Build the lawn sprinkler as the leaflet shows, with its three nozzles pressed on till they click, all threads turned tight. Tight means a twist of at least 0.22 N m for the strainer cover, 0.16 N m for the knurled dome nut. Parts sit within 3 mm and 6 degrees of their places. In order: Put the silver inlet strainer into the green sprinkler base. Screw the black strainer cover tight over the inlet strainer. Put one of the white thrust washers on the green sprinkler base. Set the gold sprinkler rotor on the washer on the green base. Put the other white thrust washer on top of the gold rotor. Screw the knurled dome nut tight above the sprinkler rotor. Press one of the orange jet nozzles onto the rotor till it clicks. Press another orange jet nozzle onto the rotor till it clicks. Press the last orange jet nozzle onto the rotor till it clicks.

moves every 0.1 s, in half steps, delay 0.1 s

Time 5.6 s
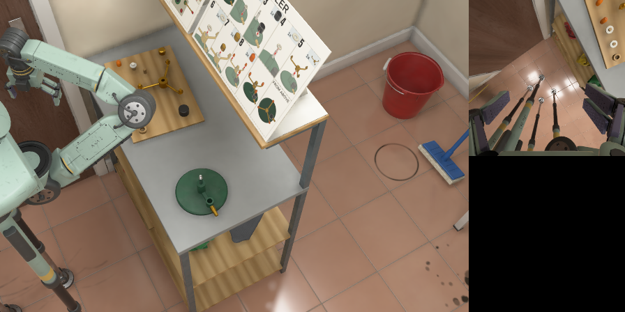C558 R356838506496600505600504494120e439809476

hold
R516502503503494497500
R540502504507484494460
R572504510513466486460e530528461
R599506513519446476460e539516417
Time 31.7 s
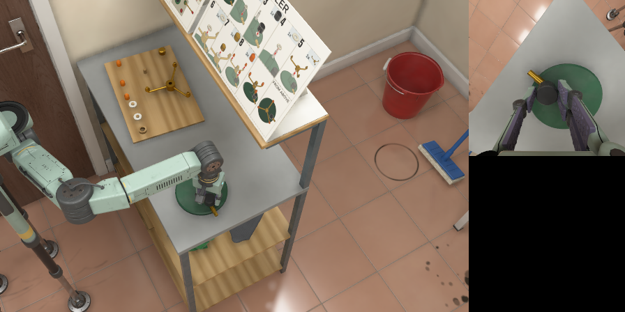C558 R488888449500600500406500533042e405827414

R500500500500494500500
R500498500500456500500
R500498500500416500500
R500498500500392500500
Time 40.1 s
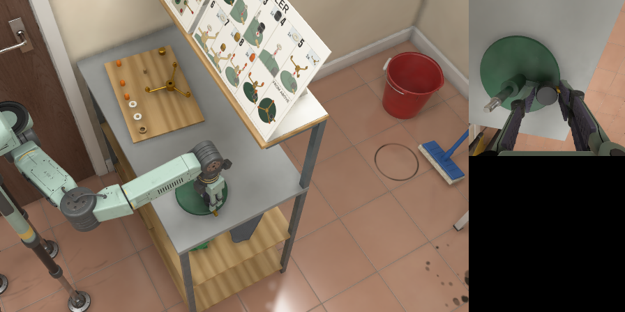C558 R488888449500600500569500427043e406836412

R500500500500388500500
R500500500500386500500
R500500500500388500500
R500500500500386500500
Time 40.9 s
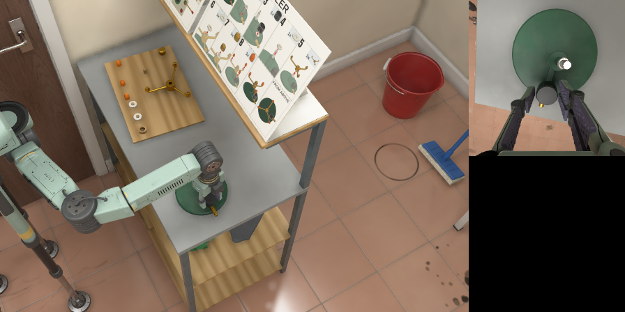C558 R487888449500600500564500577043e406839412

R500502500500432500500
R500502500500472500500
hold
R500500500500500500480
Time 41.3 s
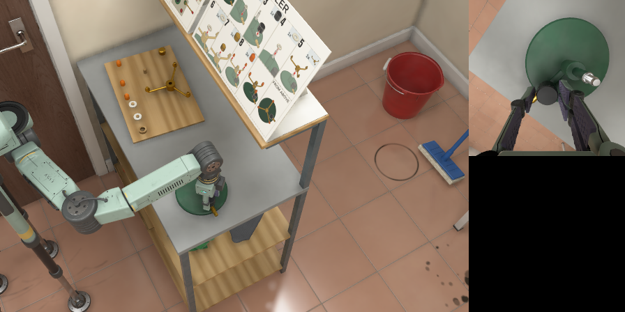C558 R488888449500600500528500596043e406840412

hold
hold
hold
hold
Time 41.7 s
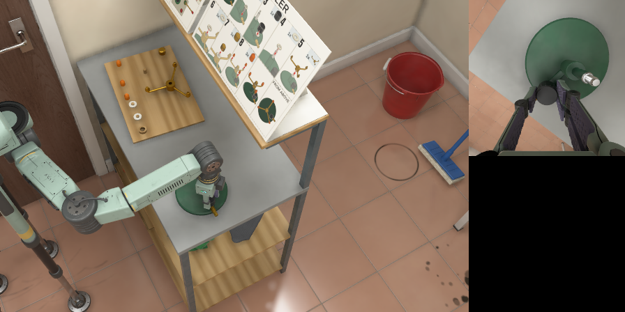C558 R488888449500600500528500596034e406840412

hold
R500500500500508500500
R500500500500544500500
R500500500500584500500
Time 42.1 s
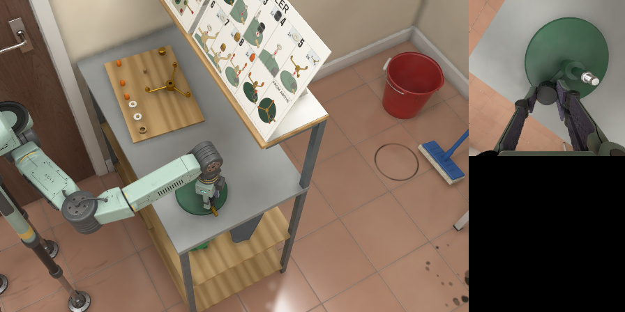C558 R488888449500600500533500594034e406840412

R500500500500608500500
R500500500500614500500
R500500500500614500500
R500500500500612500500e502500501
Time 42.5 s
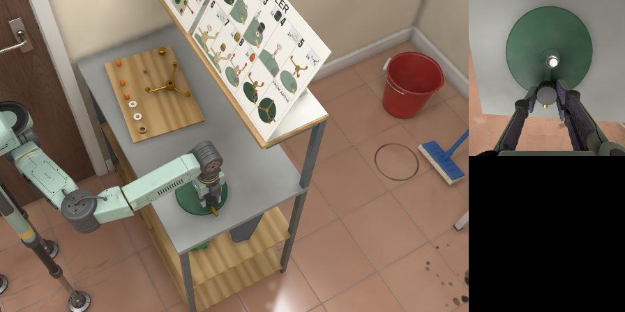C558 R488888449500600500583500556034e406838412

R500500500500614500500
R500500500500614500500
R500500500502610501500
R500500500502610501500
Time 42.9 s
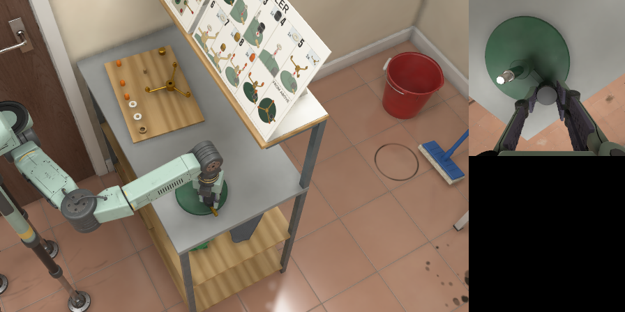C558 R488888449500600500595500470034e406838412

R500500500500612500500
R500500500500612500500
R500500500500614500500
R500500500500614500500
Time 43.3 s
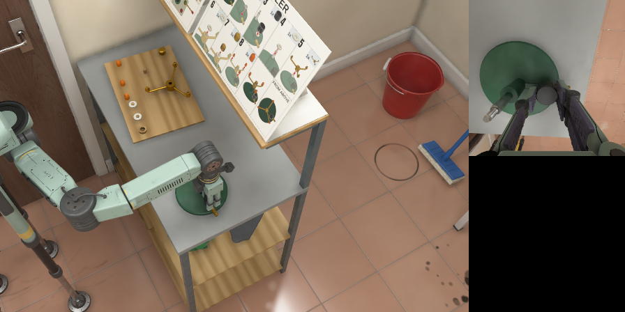C558 R488888449500600500555500416034e406836412

R502500501500614500500
R502500501501612498500
R502500501501614498500
R500500500501610498500
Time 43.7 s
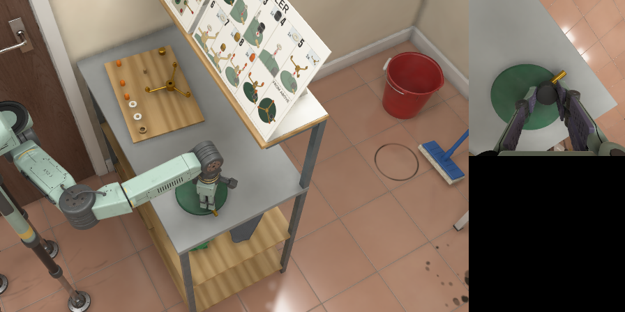C558 R488888449500600500468499405034e405833412

R500500500501610498500
R500500500501612498500
R500500500501612498500
R500500500501614498500
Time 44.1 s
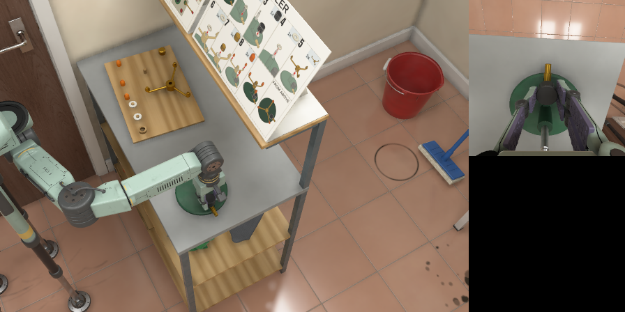C558 R488888449499600500416499446034e405831413

R500500500501612498500e498494499
R500500500501606498500
R500500500501566498500
R500500500501528498500
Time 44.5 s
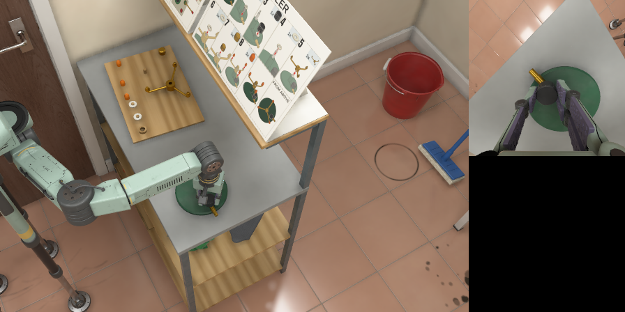C558 R488888449499600500402499521034e405829413

hold
hold
R500500500498500499510
R500500500498500499509
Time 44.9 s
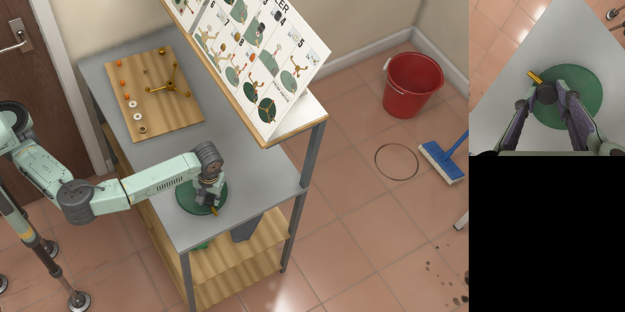C558 R488888449499600500406499533034e405828413

hold
R500498500501500498500
R500498500501492498500
R500500500500456500500
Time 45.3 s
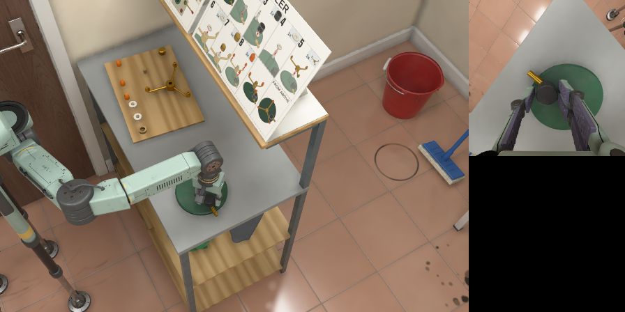C558 R488888449500600500406500533043e405828413

R500502500500416500500
R502500501500392500500
R500500500500388500500
R500500500500386500500
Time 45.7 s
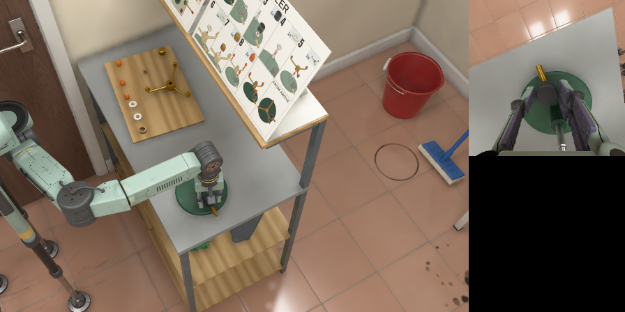C558 R488888449500600500403500475043e405830413

R500500500500388500500
R500500500500388500500
R500500500500388500500
R500500500500388500500
